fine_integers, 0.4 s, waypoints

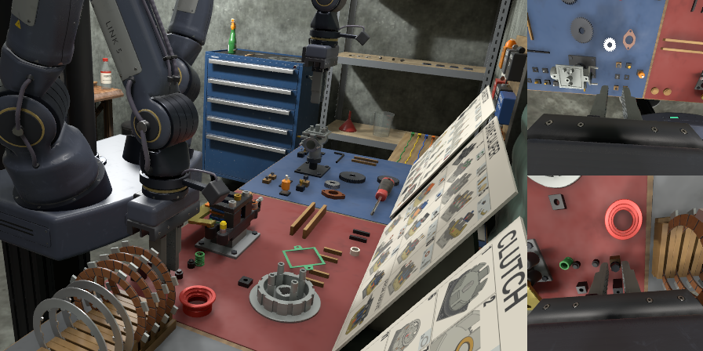R 338 -220 38, 0 0 -100, -1 -100 0, 21. L 378 332 223, 0 0 -100, 0 -100 0, 21. Base. Camera 687 -714 411, -36 87 -34, 91 40 8
33790,-21956,3835,-31402,162,-58,2093,37848,33159,22332,31410,64,21,2142,0,0,0

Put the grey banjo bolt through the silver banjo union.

33797,-21905,3770,-31403,157,-53,693,37874,33218,22357,31410,64,20,2142,10,2,0
